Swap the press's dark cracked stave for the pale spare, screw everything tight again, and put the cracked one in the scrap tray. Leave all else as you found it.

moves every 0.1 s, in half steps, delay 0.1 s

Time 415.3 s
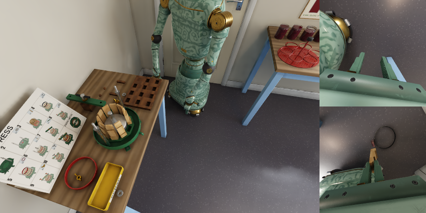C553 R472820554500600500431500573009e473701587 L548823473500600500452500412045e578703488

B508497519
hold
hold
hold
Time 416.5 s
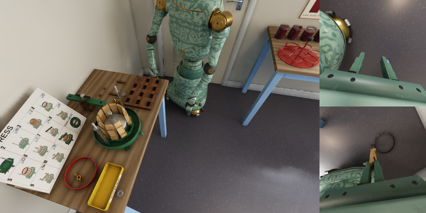C553 R466817557500600500429500570009e465698594 L550823471499600500457500410045e578703488

R483488537500502500500
R488492527
R493494518
R497496510
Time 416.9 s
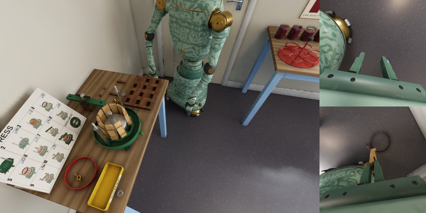C553 R463815564500600500430500571009e462696600 L550823471499600500457500410045e578703488

hold
hold
hold
R500502500 L500502500e500502500
R500510500e498510498 L502510502e502510500
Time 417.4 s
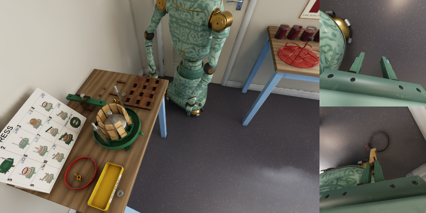C553 R463815565500600500430500571009e462696600 L550823471499600500457500410045e578704488

R502520502500500498500e494520498 L502520502e506522500
R502530502e492530499 L502530502e510536499
R502538502e492538497 L502540502e504542498
R502546500502500500500e495544492 L502548502e486542497
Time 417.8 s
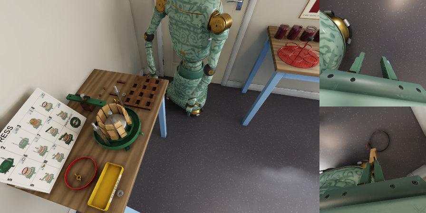C553 R463820565501600500430500571009e460702599 L550829471500600500457500410045e579710488

R500548502e497544490 L502550500502500500500e478542496
R500544500e492542495 L500544500e496544496
R502540500e490540501 L500540500e514546495
R502538500e490540503 L502540500e516546495
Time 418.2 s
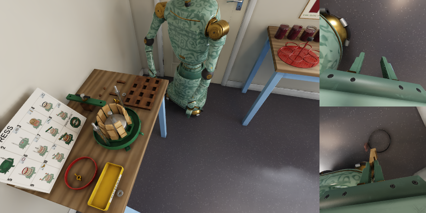C553 R463831565501600501430500571009e459712598 L551839472500600502457501410045e578720487

R500540500e490540501 L502540500e510544495
R500538500e490540501 L500538502e512544497
R500538502e490540501 L500538502e508544497
R500538502e490540499 L502538500500500498500e508542497
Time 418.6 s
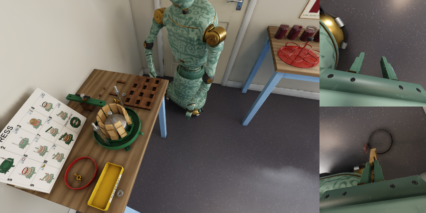C553 R464840566501600501430500571009e457721598 L551848472500600502457501410045e580729486

R502540500e490540497 L500540500e504542494
R500538500e490540499 L500540500e508544495
R498538500e490540501 L500540500e510542497
R500540500e490542499 L500540500e508544497
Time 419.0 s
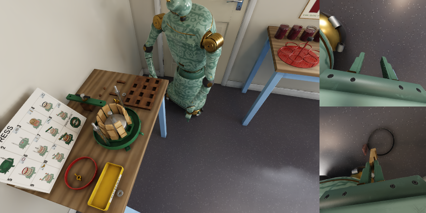C553 R464848566501600501430500571009e455729597 L551857472501600502457502410045e581739485

R500540500e490542499 L500540500e508544495
R500540498e490542497 L500540498e506542494
R500542498e492542495 L500542500e502542496
R500540500e492542497 L498540500e504542496
